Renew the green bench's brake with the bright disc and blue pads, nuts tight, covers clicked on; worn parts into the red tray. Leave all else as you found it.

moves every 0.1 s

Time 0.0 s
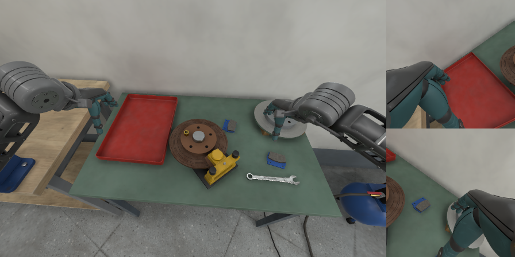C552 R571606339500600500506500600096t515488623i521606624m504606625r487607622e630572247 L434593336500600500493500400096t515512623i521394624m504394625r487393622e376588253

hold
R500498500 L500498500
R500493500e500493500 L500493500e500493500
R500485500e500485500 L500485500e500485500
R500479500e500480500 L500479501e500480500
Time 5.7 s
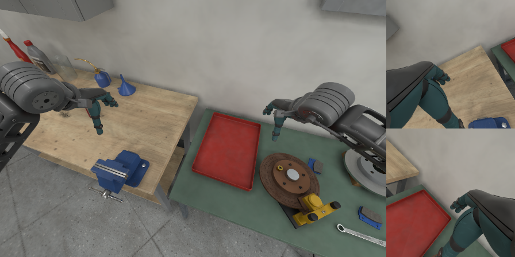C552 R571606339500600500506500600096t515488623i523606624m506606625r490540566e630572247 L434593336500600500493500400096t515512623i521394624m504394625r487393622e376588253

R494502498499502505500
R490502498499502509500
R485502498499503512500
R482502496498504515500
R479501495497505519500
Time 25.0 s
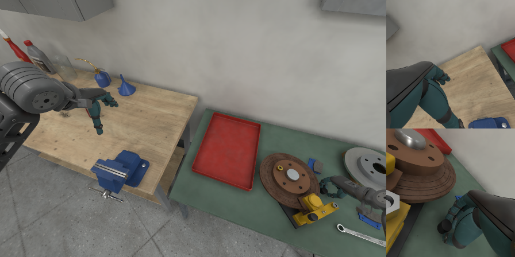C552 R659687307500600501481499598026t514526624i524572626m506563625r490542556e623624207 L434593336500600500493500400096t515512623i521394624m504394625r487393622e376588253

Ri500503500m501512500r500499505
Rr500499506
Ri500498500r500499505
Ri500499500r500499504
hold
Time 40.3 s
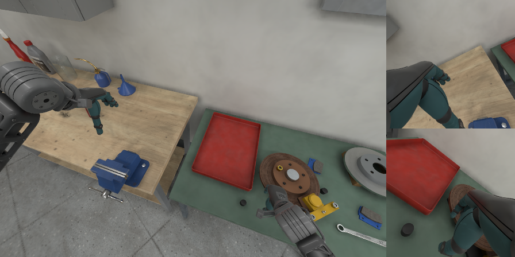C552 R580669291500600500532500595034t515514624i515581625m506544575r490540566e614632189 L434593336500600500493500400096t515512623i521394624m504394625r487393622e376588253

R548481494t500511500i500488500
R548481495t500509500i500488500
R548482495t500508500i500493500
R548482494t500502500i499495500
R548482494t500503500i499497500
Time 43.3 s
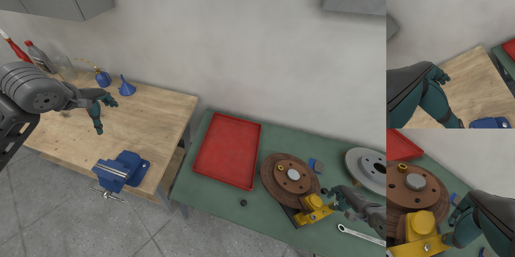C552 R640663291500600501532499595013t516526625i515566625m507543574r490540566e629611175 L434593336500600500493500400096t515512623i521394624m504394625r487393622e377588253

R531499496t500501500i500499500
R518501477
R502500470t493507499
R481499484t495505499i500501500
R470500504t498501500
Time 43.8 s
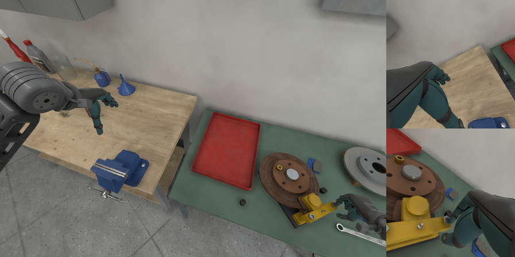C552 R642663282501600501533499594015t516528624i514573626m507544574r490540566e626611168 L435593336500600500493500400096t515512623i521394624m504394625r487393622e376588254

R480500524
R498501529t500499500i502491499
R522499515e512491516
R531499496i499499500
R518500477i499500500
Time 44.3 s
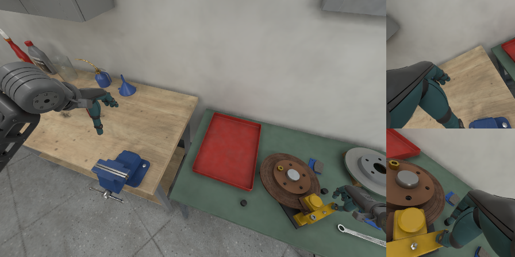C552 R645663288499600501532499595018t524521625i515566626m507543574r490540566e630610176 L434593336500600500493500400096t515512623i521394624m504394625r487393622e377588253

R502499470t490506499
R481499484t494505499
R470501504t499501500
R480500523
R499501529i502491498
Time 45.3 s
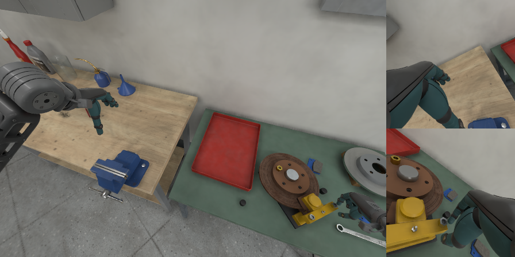C552 R644663282500600501533499595013t517527625i516566625m507543574r490540566e627611170 L435593336500600500493500400096t515512623i521394624m504394625r487393622e376588253

R470500504t498501499
R480500523
R499501529t500499500i501491499
R522499515i500497500
R531499496
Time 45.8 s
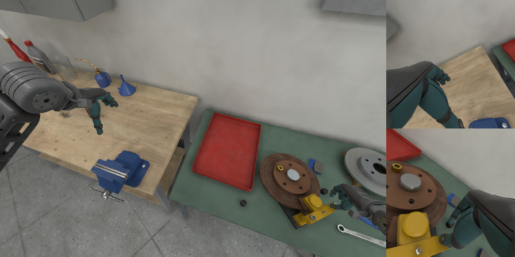C552 R642663290499600501532499595017t523523625i515566625m507543574r490540566e630611176 L434593336500600500493500400096t515512623i521394624m504394625r487393622e377588253

R518501477
R502500470t490507499i500501500
R481499484t495505499
R470500504t499501500
R480500523i501497500e509500519
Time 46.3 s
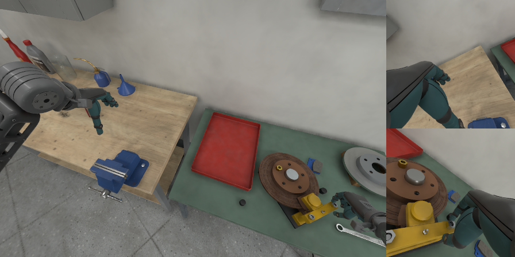C552 R638662285500600501532499595014t514528624i515571626m507543574r490540566e626613169 L435593336500600500493500400096t515512623i521394624m504394625r487393622e376588253

R499501529i502491499
R522499515i500497500
R531498496
R518500477
R502500470t490506499
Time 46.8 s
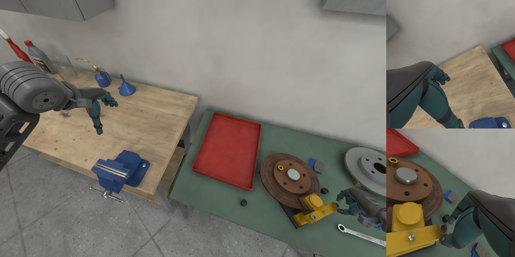C552 R645662285500600501532499595014t516525625i515566626m507543574r490540566e629610173 L434593336500600500493500400096t515512623i521394624m504394625r487393622e376588253

R481500484t495505499
R470501504t499501500
R480500523
R499501529i502491498
R522499515t501500500i500498499e512492516
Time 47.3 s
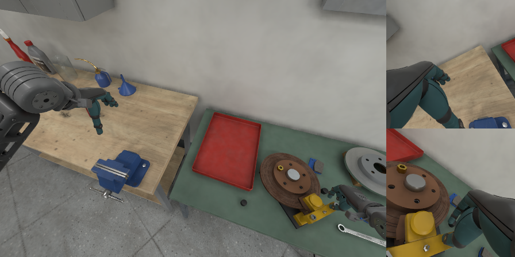C552 R640663291500600501532499595013t515527625i515566625m507543574r490540566e629612175 L434593336500600500493500400096t515512623i521394624m504394625r487393622e377588253

R531498496e505491498
R518500477t495503499
R502500470t490507499
R481500484t495504499
R470500504t499501500
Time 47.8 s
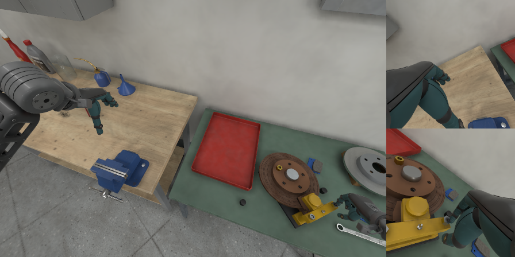C552 R641662282501600501533499594015t514528624i514573626m507544574r490540566e626612168 L435593336500600500493500400096t515512623i521394624m504394625r487393622e376588254

R480500523
R499501529i502491499
R522499515
R531498496i500499500
R518500477
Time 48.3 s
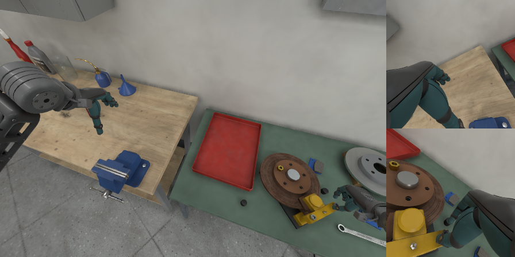C552 R645663288499600501532499595018t522521626i515566625m507543574r490540566e630611175 L434593336500600500493500400096t515512623i521394624m504394625r487393622e377588254

R502500471t493507499i499501500e489499472
R481500484t496504499
R470500504t499501499
R480500523t499500500i501497500
R499501529i501491499
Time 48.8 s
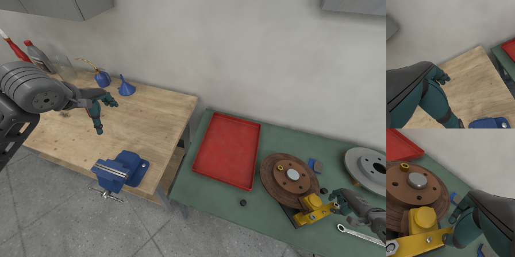C552 R638662288500600501532499595013t515528624i515568626m507543574r490540566e628612172 L434593336500600500493500400096t515512623i521394624m504394625r487393622e377588254

R522499515
R531499496i500499500
R518500477t495503499
R502500470t490507499
R481500484t495504499
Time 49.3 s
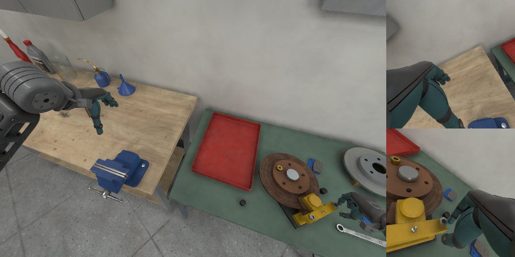C552 R644662282500600501532499595012t515527624i515566626m507543574r490540566e627611170 L435593336500600500493500400096t515512623i521394624m504394625r487393622e376588254

R470501504t499501500
R480499524e509500519
R498500529i502491498
R522499515i500497499
R530499497t501500500i500499500
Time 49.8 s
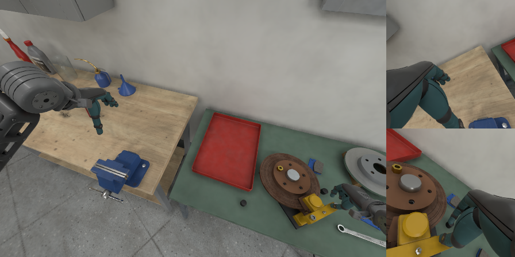C552 R642662290499600501532499595016t523523625i515566625m507543574r490540566e630611176 L434593336500600500493500400096t515512623i521394624m504394625r487393622e377588253

R513500488t495503499i499501500
R496499488t493506499i500501500
R491499494t493507498
Rt497503499
Rt499500500
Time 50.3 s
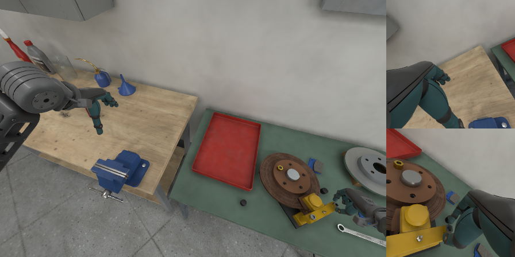C552 R642662286500600501532499595011t514529624i515566625m507544574r490540566e628612172 L434593336500600500493500400096t515512623i521394624m504394625r487393622e377588254

R500499500
R501499499
R507500497
R513500494
R508500488
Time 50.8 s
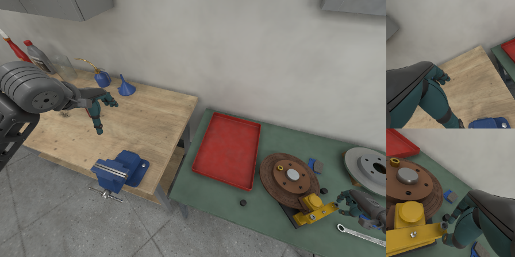C552 R645662284500600501532499595012t515527624i515567625m507544574r490540566e628611171 L434593336500600500493500400096t515512623i521394624m504394625r487393622e376588253

R497501485
R481501494
R472500509
R480500525i501496500e509500520
R497501530i501490499
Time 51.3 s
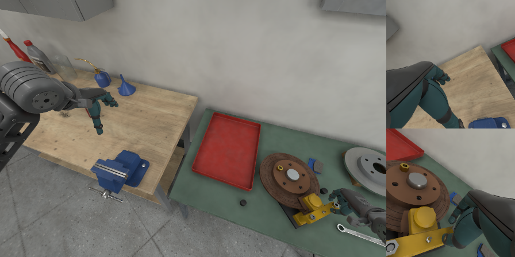C552 R638662288500600501532499595013t515527624i515567626m507543574r490540566e627613172 L434593336500600500493500400096t515512623i521394624m504394625r487393622e377588254

R522499516i500497500
R531498495
R518500477
R502500470t492505499
R482499484t495504499
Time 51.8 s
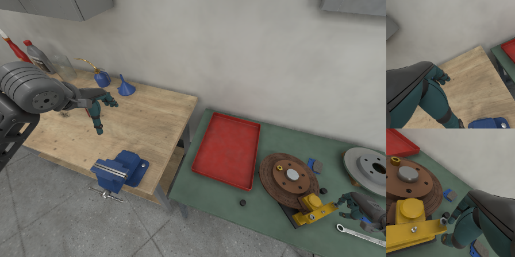C552 R644662282500600501532499595013t516527624i515566626m507543574r490540566e627611170 L435593336500600500493500400096t515512623i521394624m504394625r487393622e376588253

R470500504t498501500
R480500524t499500500
R498501529i501491498
R522499515i500497499e512491516
R531499496i500499500
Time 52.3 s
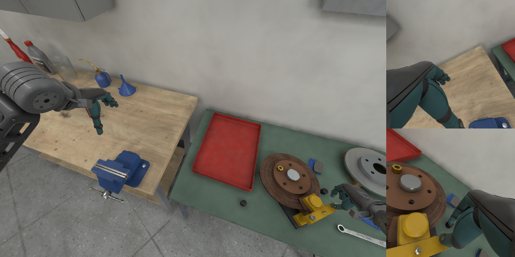C552 R642662290499600501532499595017t523523625i515566625m507543574r490540566e630612176 L434593336500600500493500400096t515512623i521394624m504394625r487393622e377588253

R518500477i500501500
R501500470t493507499
R481500484t495505499
R471501502t498501500
R486499513
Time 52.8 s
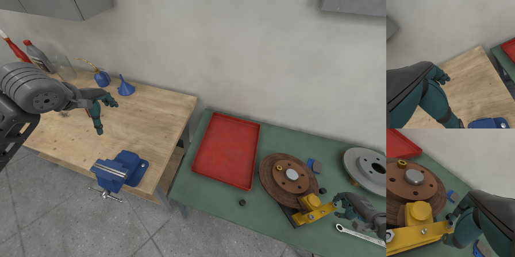C552 R638662284500600501532499595015t515528624i514572626m507543574r490540566e625613169 L435593336500600500493500400096t515512623i521394624m504394625r487393622e376588253

R504501512i502490499
R512500506
Ri500499500
hold
hold
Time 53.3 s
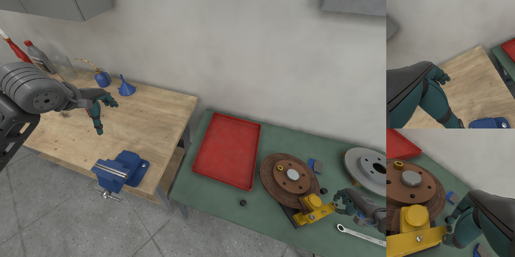C552 R642662286500600501532499595012t514527624i515566625m507543574r490540566e628612172 L434593336500600500493500400096t515512623i521394624m504394625r487393622e377588253

hold
R501500500500495500500
R500501500500489500500
R500501500500484500500
R500501500500481500500
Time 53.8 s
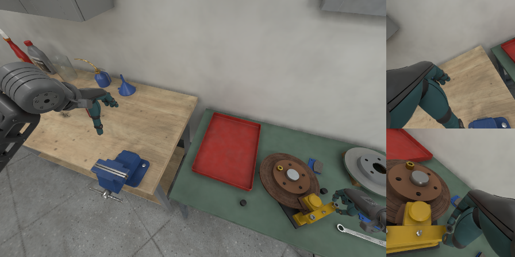C552 R642662286500600501514499599012t514527624i515566625m507543574r490540566e629609172 L434593336500600500493500400096t515512623i521394624m504394625r487393622e376588253

R500501500500483500500
R500501500500487500500t501505500i500496500
hold
R500500500500498500500t500505500i500496500
R500500500t500505500i500496500
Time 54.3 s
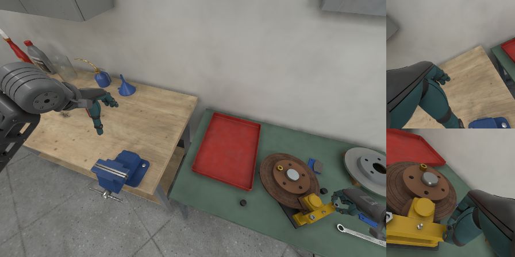C552 R642662286500600501499499600006t515532625i515562625m507543574r490540566e632606173 L434593336500600500493500400096t515512623i521394624m504394625r487393622e376588253

Rt500499500i500496500
Rt500502500i500499500
Rt501508498i501494498m500500499r500500499
Rt501516495i502488496m500500497r500500497
Rt502518493i503484494
Rm500500497r500500497
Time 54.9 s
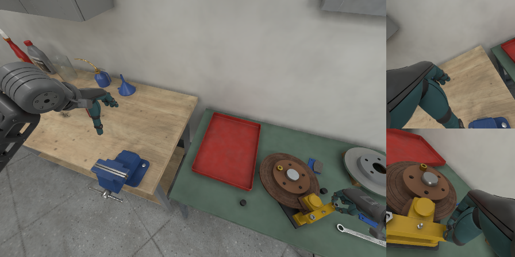C552 R642662286500600501499499600003t515534624i516560625m507544571r490540563e632606173 L434593336500600500493500400096t515512623i521394624m504394625r487393622e376588253

Rt502517494i503483494m500500497r500500497
Ri502484494m500500497
Rm500500497r500500497
R500500500500497500500
R500500500500482500500m500500497r500501497
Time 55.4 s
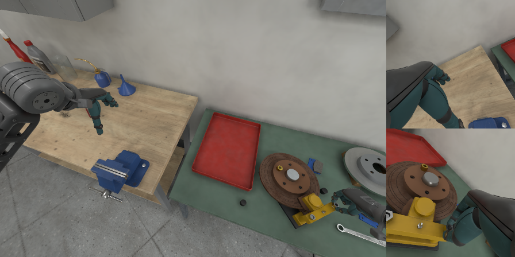C552 R642663286500600501493499600003t515534624i516560625m507544567r490540559e632606173 L434593336500600500493500400096t515512623i521394624m504394625r487393622e376588253

R500500500500467500500
R500500500500460500500m500500497r500501498
R500500500500458500500
R500500500500457500500
R500500500500458500500t501517494m500501498r500501499
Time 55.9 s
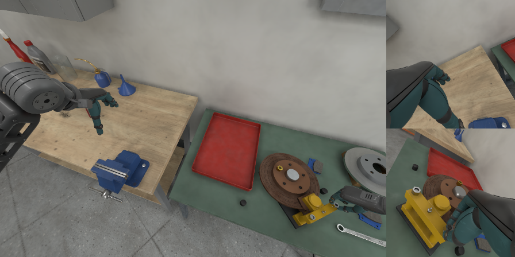C552 R642663286499600501427499568003t516534624i516560625m507544564r490542557e638600185 L434593336500600500493500400096t515512623i521394624m504394625r487393622e376588253

R500499500500460500500
R501499500500461499500
R501500500500461499500
R500500500500461500500
R500498500500472500500
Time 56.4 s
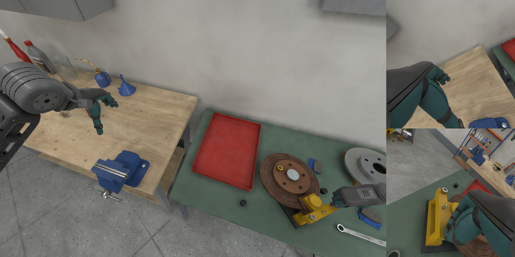C552 R642662286499600501400499503004t515534624i516560625m507545562r490543556e639600205 L434593336500600500493500400096t515512623i521394624m504394625r487393622e376588253

R500497500500488499500
R500498499
R500499500
hold
hold
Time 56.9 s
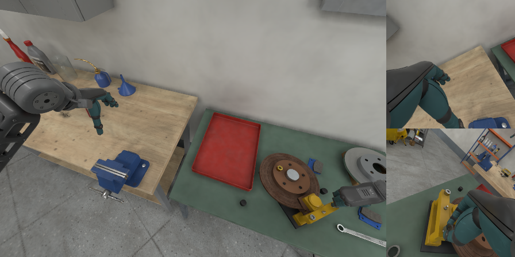C552 R642662286500600501400500498004t515534624i516560625m507545562r490543556e638601208 L434593336500600500493500400096t515512623i521394624m504394625r487393622e376588253

R500494500
R503488501500502500500
R515489505500509500500
R527493509500516501500
R532495510500522501500
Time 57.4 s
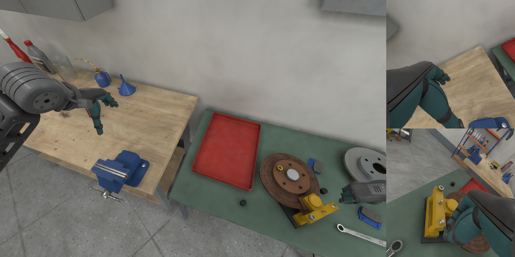C552 R650657289499600501401499514004t515534624i516560625m507545562r490543556e639600209 L434593336500600500493500400096t515512623i521394624m504394625r487393622e376588253

R532497510500526500500
R528504509500528500500
R523512507500528500500
R514528504500525500500
R507541503500521499500
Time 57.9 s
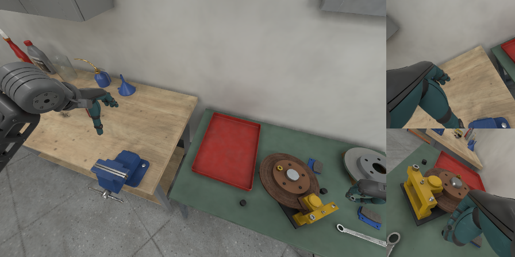C552 R662665293499600501420499560004t515534624i516560625m507545562r490543556e638602207 L434593336500600500493500400096t515512623i521394624m504394625r487393622e376588253

R502548501500518499500e494517495
R500547501500515500500e492517497
R500540500500510500500
R500530500500506499500
R500516500
